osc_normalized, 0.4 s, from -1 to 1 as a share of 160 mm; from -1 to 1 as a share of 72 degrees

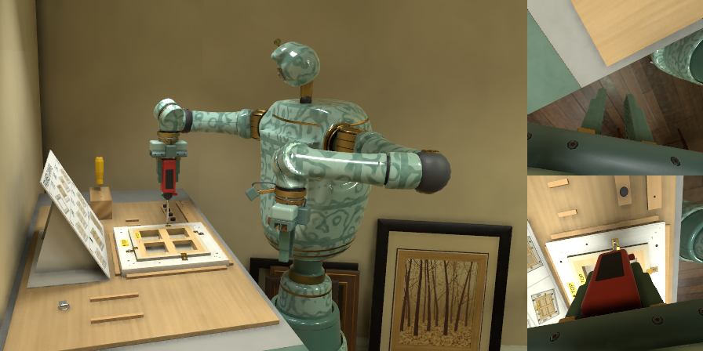R 417 -224 1078, 0 1 -100, -99 12 0, 42. L 365 398 1044, 0 0 -100, -77 -64 0, 24. Base. Camera 944 1240 1450, -50 -83 -22, -86 51 5

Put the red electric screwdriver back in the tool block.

[0.183, -0.307, 0.147, 0.000, 0.001, -0.003, 0.42, 0.000, 0.000, 0.000, 0.000, 0.000, 0.000, 0.57, 0.000, 0.000, 0.000]
